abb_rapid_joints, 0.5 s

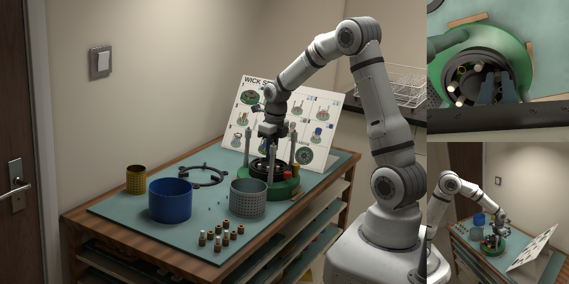R joints 21 25 109 0 46 -12, 522 -180 112, 0 0 -100, -16 -99 0, 10. Torso joints 508. Base. Camera -226 1359 815, 50 -79 -36, -83 -55 5
MoveAbsJ [21.2,24.9,109.1,-0.2,45.9,-12.0], vmax, fine, tool0;
g_MoveTo 10.3;
Set_torso [507.8];
Set_base [0.0,0.0,0.0];

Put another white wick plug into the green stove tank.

g_MoveTo 25.3;
